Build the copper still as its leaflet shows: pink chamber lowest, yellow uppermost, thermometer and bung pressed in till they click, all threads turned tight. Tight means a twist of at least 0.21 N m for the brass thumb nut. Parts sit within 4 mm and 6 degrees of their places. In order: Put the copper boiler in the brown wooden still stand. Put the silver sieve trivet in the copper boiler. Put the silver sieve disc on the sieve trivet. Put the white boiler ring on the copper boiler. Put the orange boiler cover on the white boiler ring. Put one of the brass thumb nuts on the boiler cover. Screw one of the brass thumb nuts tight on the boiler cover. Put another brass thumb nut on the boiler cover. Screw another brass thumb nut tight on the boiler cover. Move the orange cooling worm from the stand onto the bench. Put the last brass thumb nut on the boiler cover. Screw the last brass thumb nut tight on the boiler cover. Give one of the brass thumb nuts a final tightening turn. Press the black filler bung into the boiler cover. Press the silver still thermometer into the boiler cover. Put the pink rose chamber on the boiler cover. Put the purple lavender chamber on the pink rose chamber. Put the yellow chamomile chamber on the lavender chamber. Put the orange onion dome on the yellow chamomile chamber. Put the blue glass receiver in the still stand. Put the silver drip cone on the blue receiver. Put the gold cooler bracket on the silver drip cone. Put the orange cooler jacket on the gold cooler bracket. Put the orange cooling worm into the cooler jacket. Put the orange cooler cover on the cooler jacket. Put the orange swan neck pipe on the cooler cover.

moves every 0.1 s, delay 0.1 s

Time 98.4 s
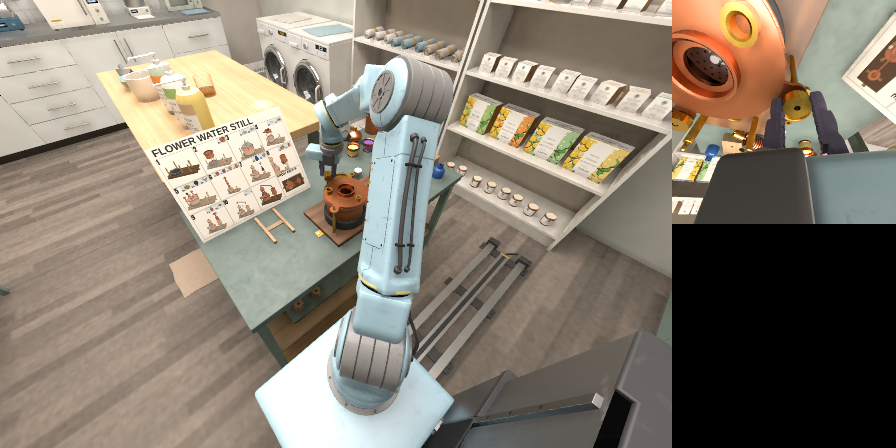C549 R496630414500600499407500537026e527542349

R497501495499552500500
R496501496499553500500
R495501497500554499500
R495501498500553499500
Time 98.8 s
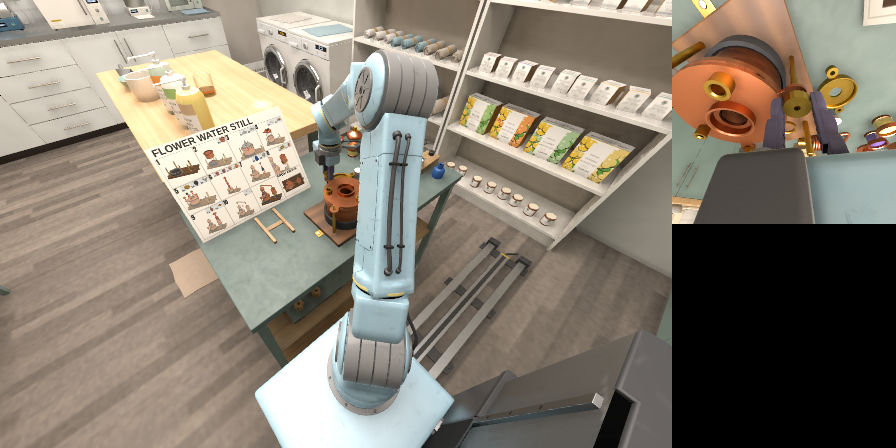C549 R494630412500600500461500592026e520539346

R495501499499553500500
R494501500499553500500
R495501502499554500500
R495501503499553500500e486502501
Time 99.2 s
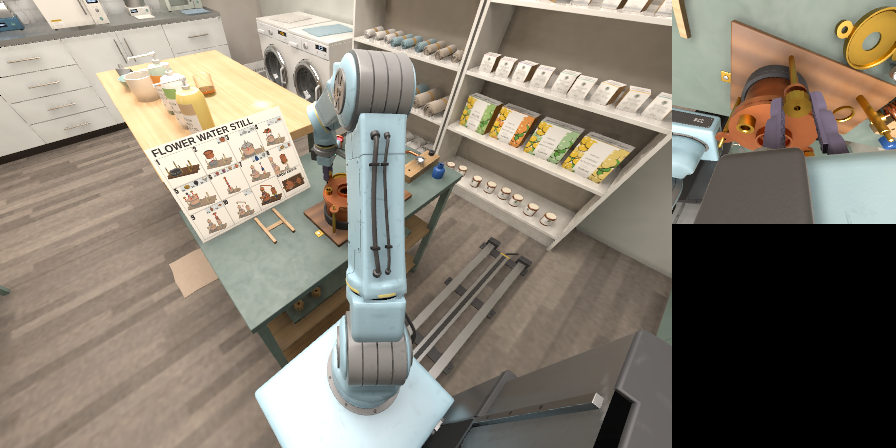C549 R492630412500600500540500592026e512538344

R496501504499553500500e487502502
R496501505499553500500
R497501505499554500500
R499501506500553500500
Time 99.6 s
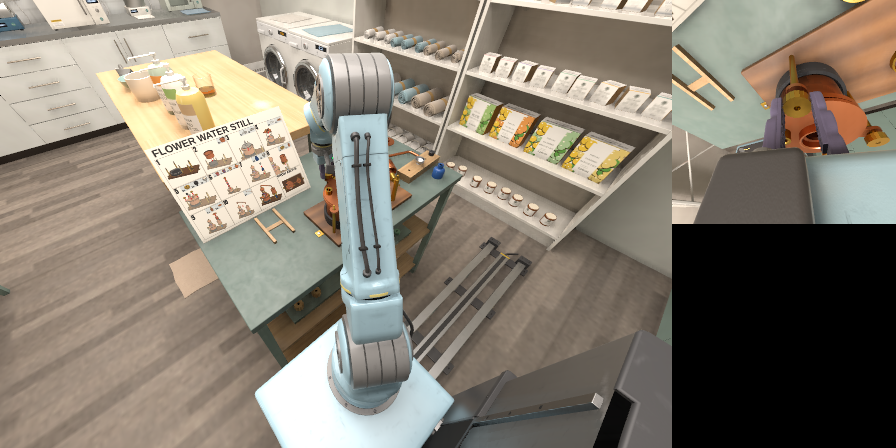C549 R490631414500600499594500534026e505539345

R500501506500553500500
R501501506500553500500
R502501506500553500500
R503501505500553500500
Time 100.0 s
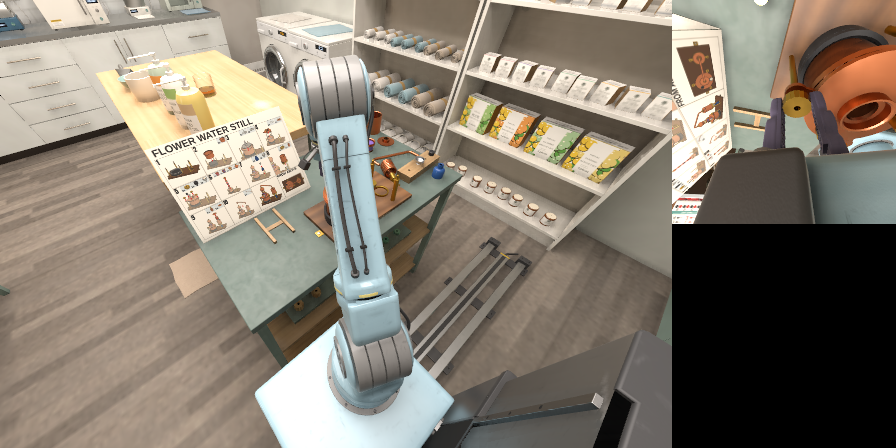C549 R490631417500600500590500455026e498540345

R504501505500553500500
R505501504500553500500
R506501503500553500500
R506501501500553501500
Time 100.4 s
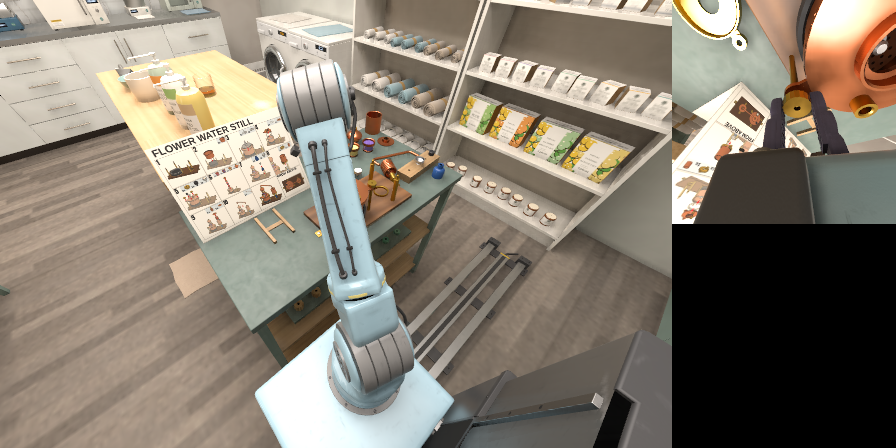C549 R492631418500600500529499404026e491542345

R506501500500553501500
R506501499499552500500
R506501498499552500500
R505501497500553500500
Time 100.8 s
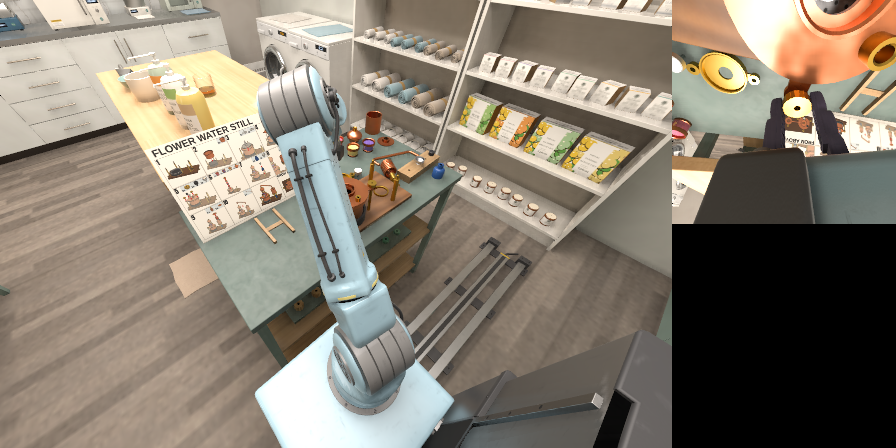C549 R494631418500600499459499409026e485544345

R504501496500553500500
R503501495500552500500
R502501495500552500500e483507497
R501501494499553500500
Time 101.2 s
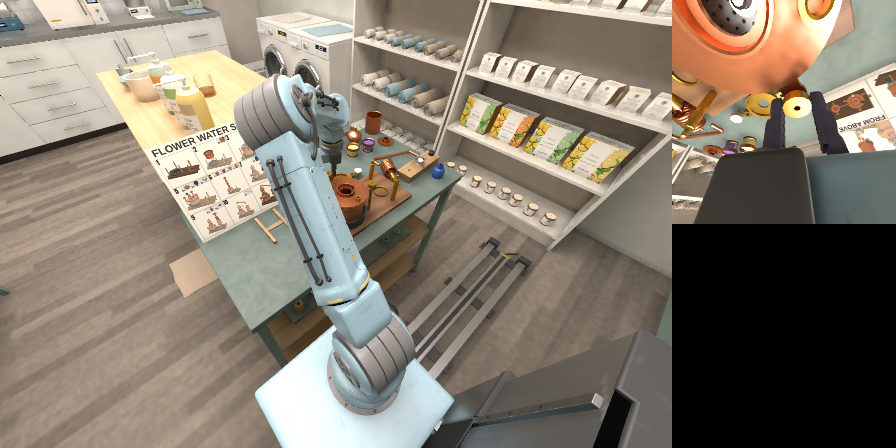C549 R496631416500600500403500476026e476547344

R500501494499553500500
R499501494500551500500
R498501496500541500500e473519499
R498501497500528500500e473522501
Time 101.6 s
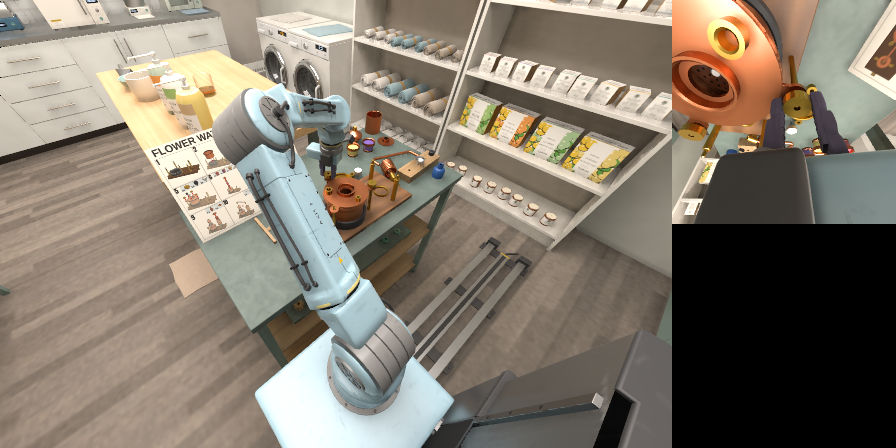C549 R496630413500600499414500551026e467552343

R499501499500514500500
hold
hold
R500501500500500500511
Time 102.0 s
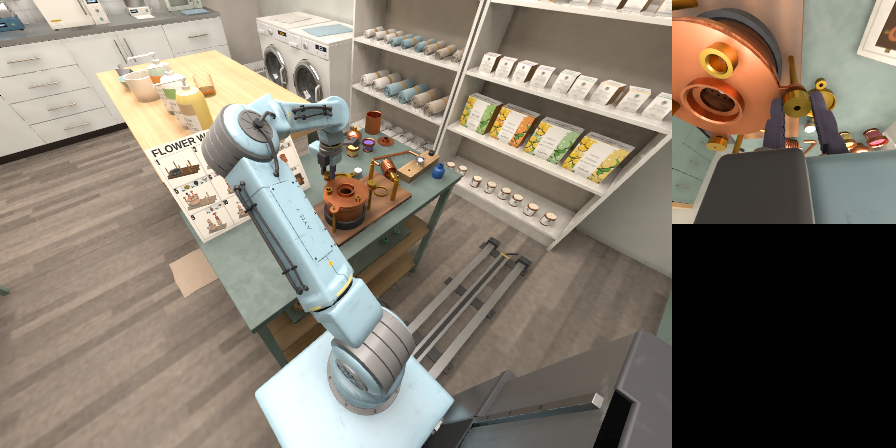C549 R496631413500600499425500566026e460557343

hold
hold
hold
R500500501500497500500e498502500
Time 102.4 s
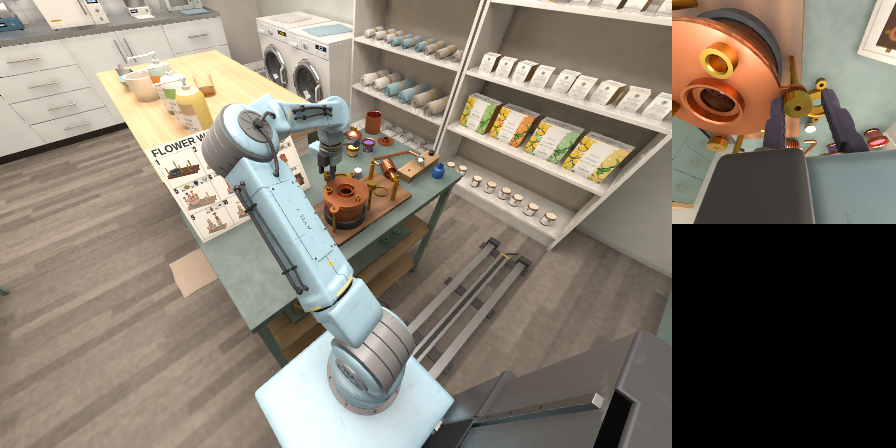C549 R496631413500600499425500566037e460557343

R502500501500486500500e501500501
R503500502500473500500
R504500504500460500500
R503500506500451500500
